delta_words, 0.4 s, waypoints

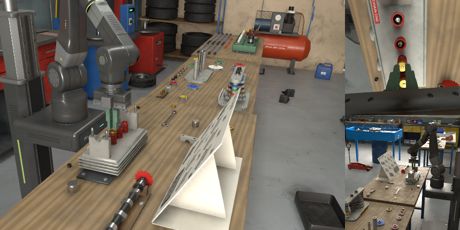R -172 454 943, 0 100 0, 96 0 -28, 10. Base. Camera 1400, 2 40 92, 100 -5 0

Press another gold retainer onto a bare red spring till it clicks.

R down 13 away 1 tipaway 0 B500500500
